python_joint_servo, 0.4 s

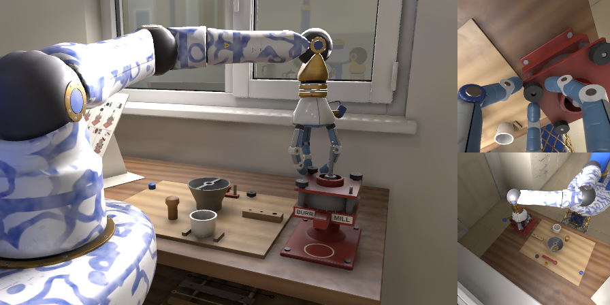R joints -17 78 -88 81 74 89 87, 549 -221 136, -5 -5 -100, -87 -49 7, 34, tips 0 -25 146, 21 12 146, -22 13 146. Torso joints 530. Camera -244 -387 352, 89 41 -23, 42 -91 0
arm.servo_j([-0.305, 1.367, -1.544, 1.418, 1.299, 1.554, 1.514])
arm.gripper.move(0.034)
arm.move_thumb(0.000, -0.025, 0.146)
arm.move_index(0.021, 0.012, 0.146)
arm.move_middle(-0.022, 0.013, 0.146)
torso.move(0.530)

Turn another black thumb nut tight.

arm.servo_j([-0.299, 1.302, -1.468, 1.416, 1.227, 1.495, 0.562])
arm.move_thumb(0.000, -0.024, 0.146)
torso.move(0.529)
